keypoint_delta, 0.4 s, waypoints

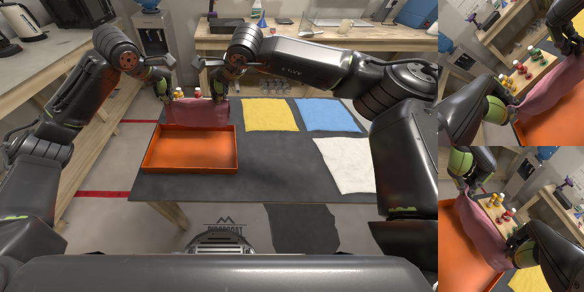R -3 311 446, -1 100 0, -40 0 91, 0, tips 18 42 123, 23 55 126, 4 51 124, -12 47 122, -27 65 109. L -177 312 452, 1 100 2, -18 2 -98, 0, tips 15 -35 124, 24 -45 124, 4 -45 125, -12 -47 122, -27 -49 109. Base. Head 0 52. Camera 494, 0 79 61, 100 -1 0

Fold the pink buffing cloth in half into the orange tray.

R506500500498500500498500500t500516493i498487495m500496498l500499500 L506499500497500496499500504t502481493i495509495m501505497r500500500l500500500 B500514500 E500500
